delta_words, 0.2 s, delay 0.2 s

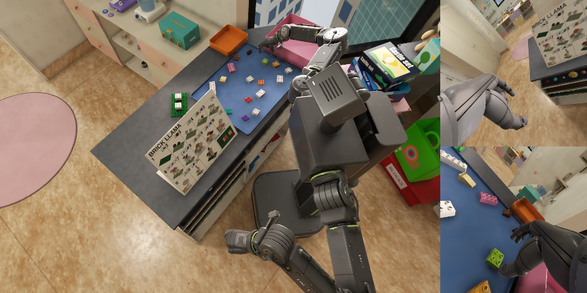R 209 1077 1138, -1 100 0, -86 -1 51, 54, tips 13 6 105, 20 73 105, 5 73 105, -8 34 55, -18 33 50. L 9 827 90, 0 100 0, 99 0 -17, 30, tips 13 -10 104, 12 -69 105, 5 -37 63, -8 -34 55, -17 -32 50. Base. Camera 1157, -5 89 45, 100 6 0

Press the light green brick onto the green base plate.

R down 32 tipaway 0 close 10t500505500i500495500m500495500l500500500 L open 1t499500501i500500500m500500500r500500499l500500500 B500500500
